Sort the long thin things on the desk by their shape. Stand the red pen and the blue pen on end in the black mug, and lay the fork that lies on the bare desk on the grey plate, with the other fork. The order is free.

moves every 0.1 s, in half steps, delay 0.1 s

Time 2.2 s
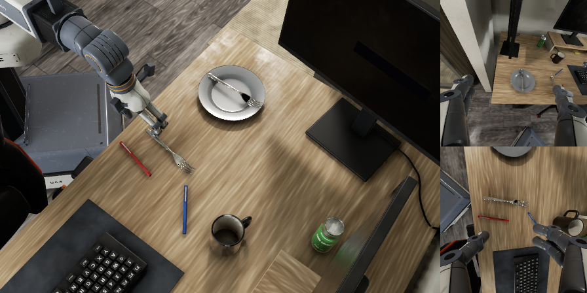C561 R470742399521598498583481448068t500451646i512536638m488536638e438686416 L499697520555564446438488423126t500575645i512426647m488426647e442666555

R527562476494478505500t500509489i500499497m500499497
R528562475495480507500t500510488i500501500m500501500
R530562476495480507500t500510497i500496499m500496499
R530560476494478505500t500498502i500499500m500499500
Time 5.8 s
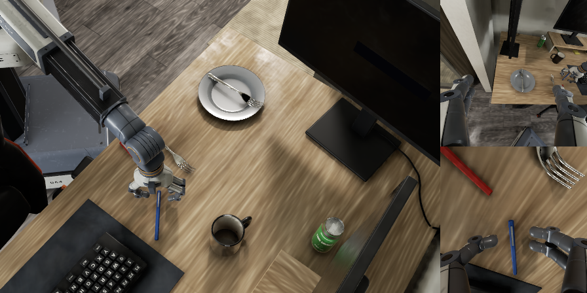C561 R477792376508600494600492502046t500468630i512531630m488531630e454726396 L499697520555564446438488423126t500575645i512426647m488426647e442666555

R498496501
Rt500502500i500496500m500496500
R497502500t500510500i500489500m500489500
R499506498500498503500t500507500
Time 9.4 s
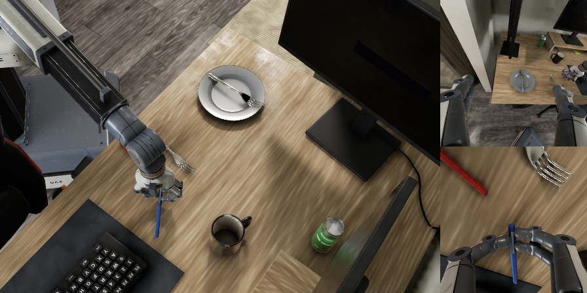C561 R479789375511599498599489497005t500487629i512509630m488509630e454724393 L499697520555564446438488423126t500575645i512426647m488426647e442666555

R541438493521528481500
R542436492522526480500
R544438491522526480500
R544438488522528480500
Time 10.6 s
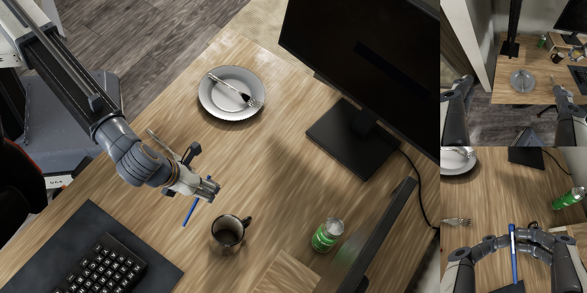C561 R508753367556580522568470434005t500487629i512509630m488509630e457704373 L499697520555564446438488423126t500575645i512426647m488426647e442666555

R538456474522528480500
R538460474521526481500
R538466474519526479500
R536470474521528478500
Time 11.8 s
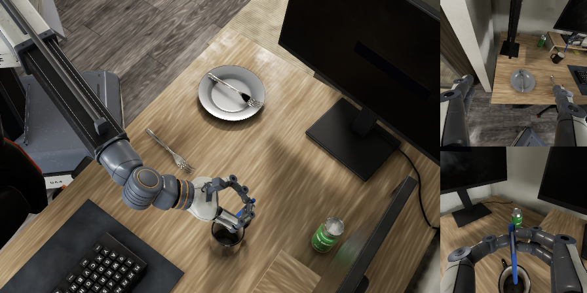C561 R531739349591540505508494400005t500487629i512509630m488509630e459713366 L499697520555564446438488423126t500575645i512426647m488426647e442666555

R505502493507510492500
R502500499
hold
R498496501
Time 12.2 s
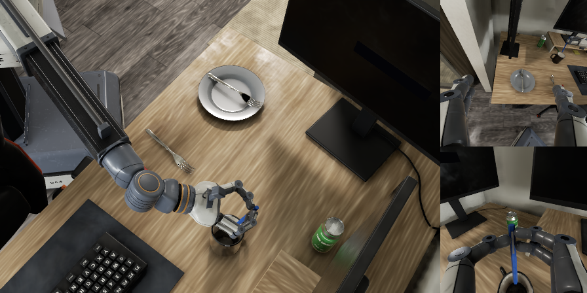C561 R533741347594535500500500400005t500487629i512509630m488509630e459717366 L499697520555564446438488423126t500575645i512426647m488426647e442666555

hold
R497510502
R498530504
R495548504
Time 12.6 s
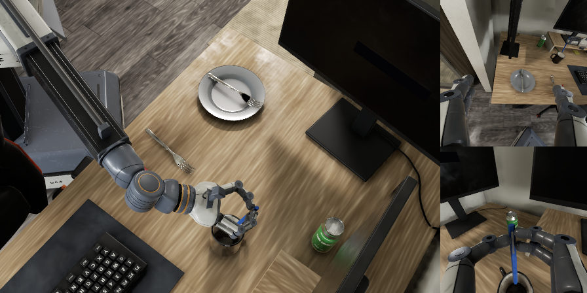C561 R533742347594535500500500400005t500487629i512509630m488509630e459717366 L499697520555564446438488423126t500575645i512426647m488426647e442666555

R492560503498500501500
R490564503
R488564502
R488556502
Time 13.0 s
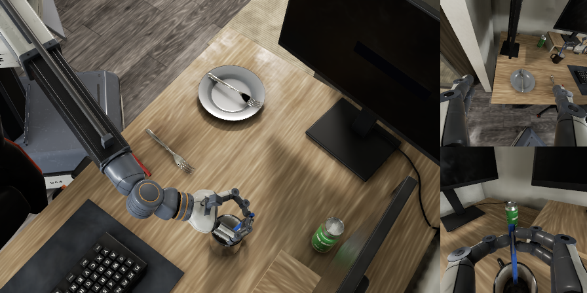C561 R532754348594535499500499400005t500487629i512509630m488509630e458728367 L499697520555564446438488423126t500575645i512426647m488426647e442666555

R488548502
R491538502
R493530501
R494518502
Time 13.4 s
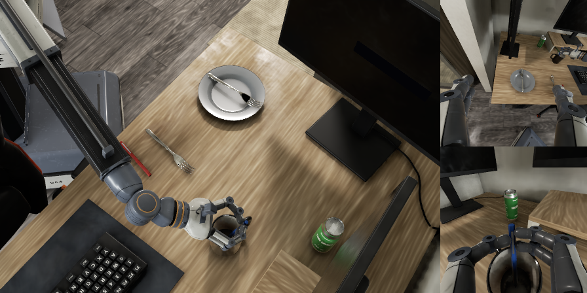C561 R530766348594535499500499400005t500487629i512509630m488509630e457738367 L499697520555564446438488423126t500575645i512426647m488426647e442666555

hold
hold
R498496501t500504498
Rt500502499i500498499m500498499
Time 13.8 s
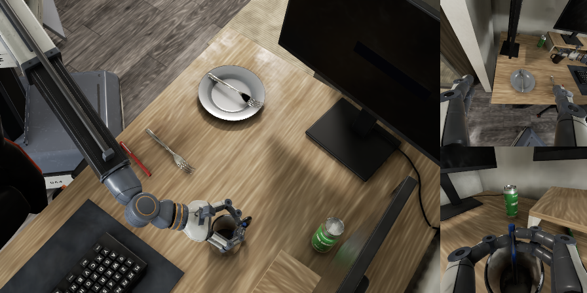C561 R529768348594535499500499400005t500487629i512509630m488509630e456740367 L499697520555564446438488423126t500575645i512426647m488426647e442666555

Rt500499500i500501500m500501500
R498492501t500498500i500502500m500502500
R491476502t500497500i500503500m500503500
R480462503500500503500t500496500i500504500m500504500
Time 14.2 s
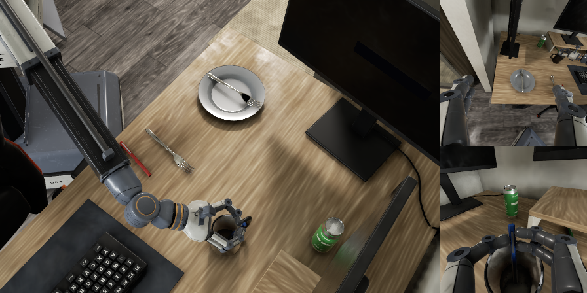C561 R529768348594535499500499400007t500486629i512510630m488510631e456740367 L499697520555564446438488423126t500575645i512426647m488426647e442666555

R469456512502504509500t500491500i500510500m500510500
R462456523507510515500t500493500i500510500m500510500
R456468541510516523500
R451484554511518527500
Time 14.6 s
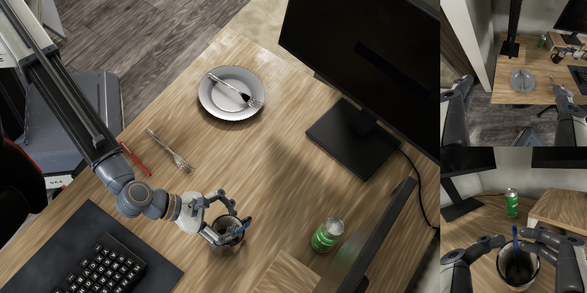C561 R523761350591541497496501400023t500478629i512518630m488518630e452730371 L499697520555564446438488423126t500575645i512426647m488426647e442666555

R452502561512520528500
R454514565512520528500
R457524565512518528500
R460528565512518528500
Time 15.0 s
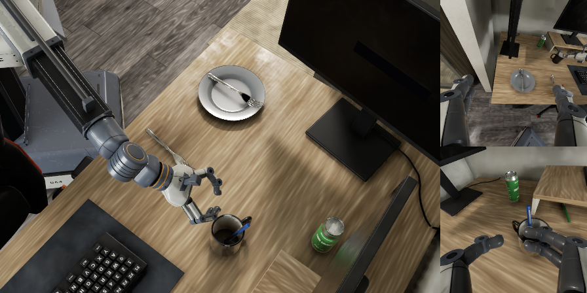C561 R513761362580559489481508402028t500477629i512522630m488522631e447721387 L499697520555564446438488423126t500575645i512426647m488426647e442666555

R461530564511520530500
R461530564512520531500
R461532564514518530500
R463532563514518530500
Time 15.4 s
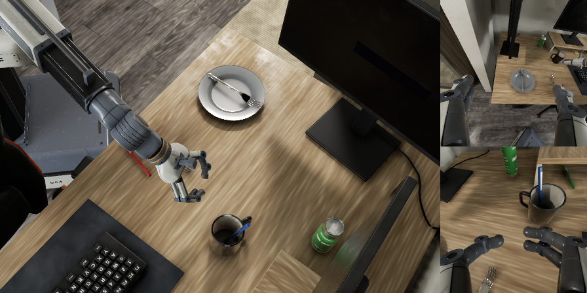C561 R504769375564576485465510407028t500477629i512522630m488522631e447718401 L499697520555564446438488423126t500575645i512426647m488426647e442666555

R461532564512520528500
R461530564512520528500
R463532563514518530500
R463534560514518530500
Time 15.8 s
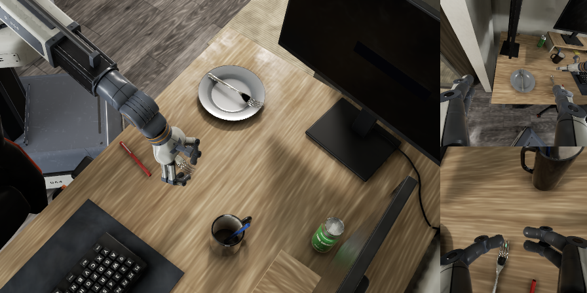C561 R496776389544588485451510414028t500477629i512522630m488522631e449718413 L499697520555564446438488423126t500575645i512426647m488426647e442666555

R461536560514520530500
R462536558512520528500
R466534553511516527500
R469532545510514523500
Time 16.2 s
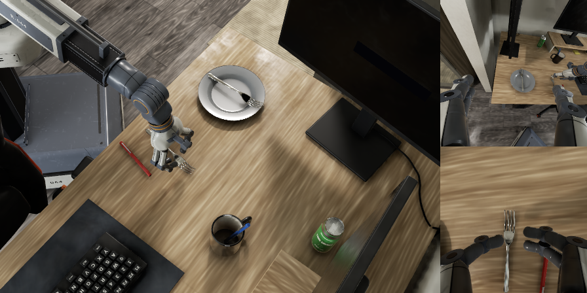C561 R487785401522597489437505423028t500477629i512522630m488522631e452721421 L499697520555564446438488423126t500575645i512426647m488426647e442666555

R474528538508512517500
R478522530504508512500
R487512518
R495504507501500502500
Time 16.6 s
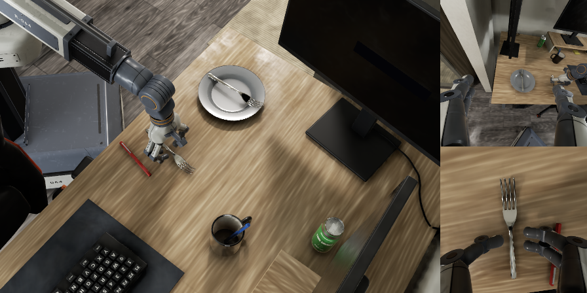C561 R481791410508599492430501429028t500477629i512522630m488522631e454725426 L499697520555564446438488423126t500575645i512426647m488426647e442666555

hold
hold
R499508506t500506500i500496500m500496500
R499520508t500507500i500495500m500495500
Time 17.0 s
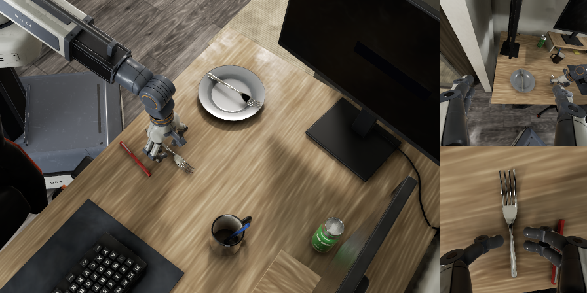C561 R481792410508599493430500429028t500477629i512522630m488522631e454725427 L499697520555564446438488423126t500575645i512426647m488426647e442666555

R499520508m500495500
R498514504i500495500m500495500
R498508501t500502500i500495500m500495500
Ri500495500m500495500
